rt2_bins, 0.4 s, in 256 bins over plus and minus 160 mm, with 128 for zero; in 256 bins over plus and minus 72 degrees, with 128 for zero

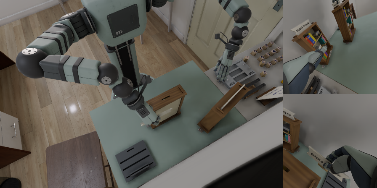R 561 -80 269, 0 34 -94, 100 1 0, 0, tips 13 32 104, 19 45 105, 5 44 106, -8 36 47. L 439 365 142, -17 -25 -95, -82 57 0, 25, tips 46 -87 63, 23 -121 81, 4 -129 86, -15 -122 82. Base. Camera 748 -182 891, -44 14 -89, 46 88 -9

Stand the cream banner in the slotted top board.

0 88 182 152 128 128 128 255 128 128 128 128 128 128 128 128 128 128 128 128 128 128 128 128 128 128 176 128 128 128 128 128 128 128 128 128 128 128 128 128 128 128
